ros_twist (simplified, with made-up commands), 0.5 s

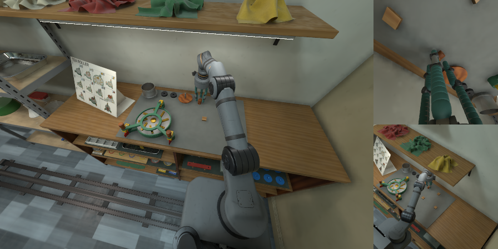R 712 210 51, 12 1 -99, -99 5 -12, 41. Base. Camera 12 182 675, 58 11 -81, 18 -98 0

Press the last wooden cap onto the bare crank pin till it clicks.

twist: {linear: {x: 0.006, y: 0.001, z: -0.038}, angular: {x: 0.00, y: 0.00, z: 0.00}}
gripper: {position: 0.041}
cmd_vel: {linear: {x: 0.000, y: 0.000}, angular: {z: 0.000}}
